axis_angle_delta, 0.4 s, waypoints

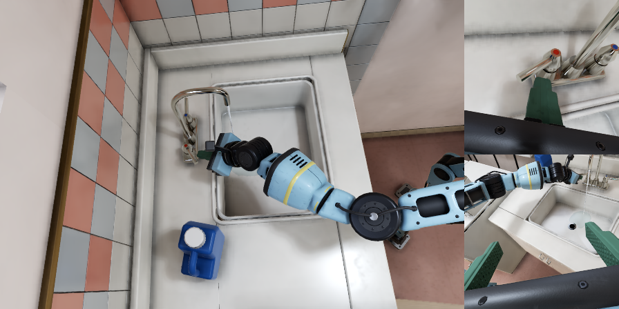R 427 90 1305, -5 82 -58, 100 3 -4, 110. L 634 645 918, 69 37 -62, 47 -88 0, 0. Camera 260 772 1827, 32 -19 -93, -68 -73 -8

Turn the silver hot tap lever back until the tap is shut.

right position: 0.0 0.0 0.0
left position: 0.1 2.2 0.0; rotation: 0.69 -0.34 0.64 0.2
